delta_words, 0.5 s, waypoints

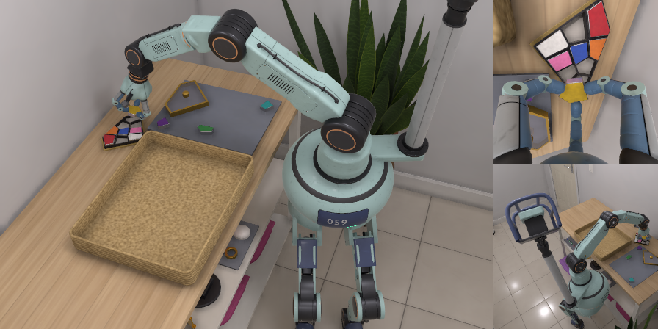R -412 1168 1429, -28 95 11, -66 -28 70, 31, tips 0 -26 132, 20 11 132, -18 11 132. Base. Camera 1241, -3 71 71, 100 4 0

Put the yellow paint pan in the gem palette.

R left 40 down 5 away 6 tipnear 11 cw 29 tipright 6 close 15t500510495i485493490m513491490 B500500500
